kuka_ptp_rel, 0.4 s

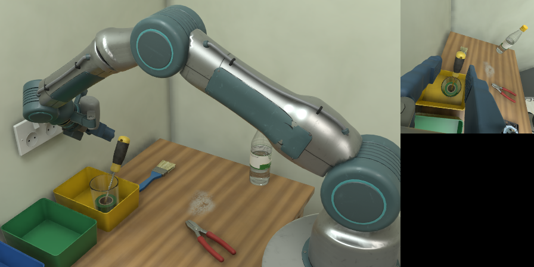R joints -50 57 69 -50 73 -58, 595 392 255, 48 -56 -68, -75 -66 2, 52. Torso joints 217. Camera -552 428 900, 84 -21 -50, -24 -97 0

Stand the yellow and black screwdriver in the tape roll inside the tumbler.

END
